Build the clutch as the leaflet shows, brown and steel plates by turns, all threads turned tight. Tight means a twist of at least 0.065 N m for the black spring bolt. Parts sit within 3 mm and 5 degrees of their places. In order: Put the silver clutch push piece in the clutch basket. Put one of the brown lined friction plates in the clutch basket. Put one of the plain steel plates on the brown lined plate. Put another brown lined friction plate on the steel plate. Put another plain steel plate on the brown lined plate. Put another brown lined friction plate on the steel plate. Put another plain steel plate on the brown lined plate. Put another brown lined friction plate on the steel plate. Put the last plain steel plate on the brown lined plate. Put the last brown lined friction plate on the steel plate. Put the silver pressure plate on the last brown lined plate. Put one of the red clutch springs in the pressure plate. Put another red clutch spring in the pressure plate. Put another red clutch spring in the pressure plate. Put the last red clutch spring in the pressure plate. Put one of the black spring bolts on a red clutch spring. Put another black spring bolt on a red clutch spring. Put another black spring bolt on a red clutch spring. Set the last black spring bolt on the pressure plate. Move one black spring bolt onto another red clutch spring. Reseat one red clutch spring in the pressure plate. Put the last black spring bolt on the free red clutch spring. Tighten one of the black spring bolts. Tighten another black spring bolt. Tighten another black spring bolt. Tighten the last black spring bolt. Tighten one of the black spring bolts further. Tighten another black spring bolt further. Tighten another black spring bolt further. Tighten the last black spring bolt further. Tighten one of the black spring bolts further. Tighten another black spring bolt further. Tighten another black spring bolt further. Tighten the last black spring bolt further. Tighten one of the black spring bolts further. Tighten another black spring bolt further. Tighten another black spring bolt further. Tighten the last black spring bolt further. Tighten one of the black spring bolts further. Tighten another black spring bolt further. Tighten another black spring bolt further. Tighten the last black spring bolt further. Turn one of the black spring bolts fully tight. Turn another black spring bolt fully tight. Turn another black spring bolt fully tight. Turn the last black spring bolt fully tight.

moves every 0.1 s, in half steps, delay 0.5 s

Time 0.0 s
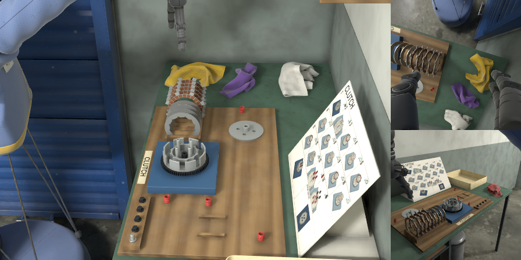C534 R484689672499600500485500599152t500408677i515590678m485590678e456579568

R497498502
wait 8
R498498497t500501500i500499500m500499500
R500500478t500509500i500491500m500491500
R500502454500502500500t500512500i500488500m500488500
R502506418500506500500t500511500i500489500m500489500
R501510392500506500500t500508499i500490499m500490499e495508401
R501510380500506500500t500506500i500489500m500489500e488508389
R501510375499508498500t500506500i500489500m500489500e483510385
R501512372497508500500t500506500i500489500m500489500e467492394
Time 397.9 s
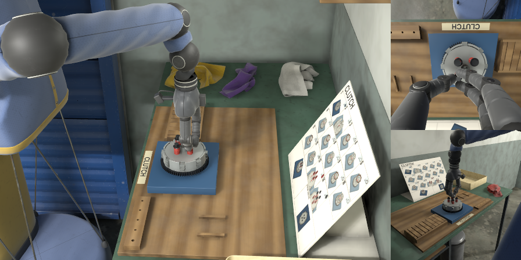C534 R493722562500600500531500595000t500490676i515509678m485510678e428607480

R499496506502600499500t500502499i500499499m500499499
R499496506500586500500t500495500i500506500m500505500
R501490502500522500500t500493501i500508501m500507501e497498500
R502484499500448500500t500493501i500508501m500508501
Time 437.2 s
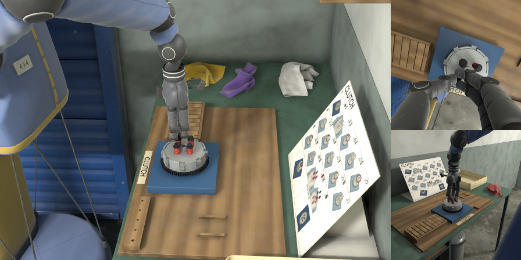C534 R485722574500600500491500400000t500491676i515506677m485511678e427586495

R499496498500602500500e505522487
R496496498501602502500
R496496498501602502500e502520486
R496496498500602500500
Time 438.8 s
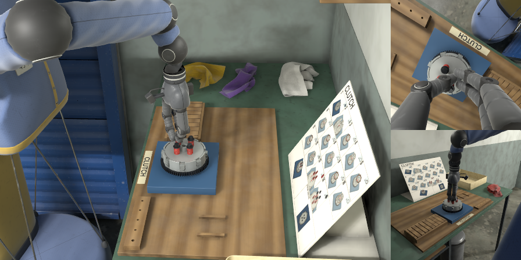C534 R485722572500600500479500598000t500491676i515504676m485511678e429602485

R497496507502598499500e503516493
R500496507502598499500i500496498
R500496507500600500500t500506496i500500499m500494497e505512497
R502496506500600500500t500497499i500507501m500501499
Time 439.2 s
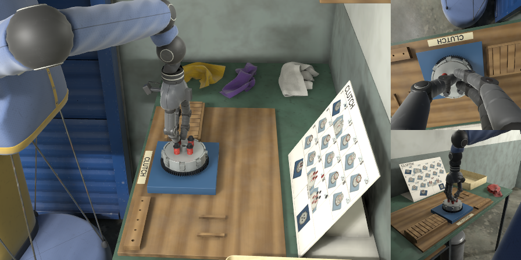C534 R484722572500600500547500588000t500491676i515504676m485511678e430605483

R501494504500556500500t500492500i500512502m500505500
R501486502500480500500t500491501i500513503m500506500
R502482499500424500500i500514503m500506500e489484498
R500482500499404498500i500507501m500503500e487480499
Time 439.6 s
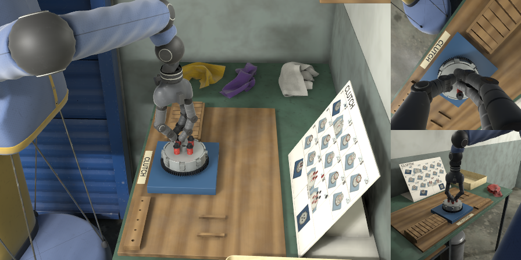C534 R483722573500600500593500537000t500491676i515504676m485511678e431608483

R500482500499402498500t500499500i500501500m500501500e487480499
R499486498500400500500m500499500e488482501
R503490498498400501500t500501500e491484501
R503494498498402501500e494488502
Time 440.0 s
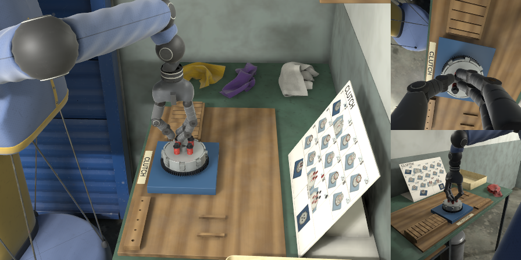C534 R484720573500600500598500521009t500483676i515514678m485515678e431607483

R502496496500402500500
R501496494499404498500e492490499
R501496494499402498500
R501496494499402498500e492486503
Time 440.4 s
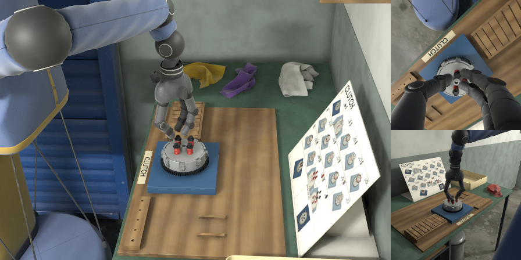C534 R484718572500600501561499579013t500481677i515517678m485517678e428603483

R501498494498402501500
R500498493498402501500
R500498493500402500500e490490500
R500498493499402498500
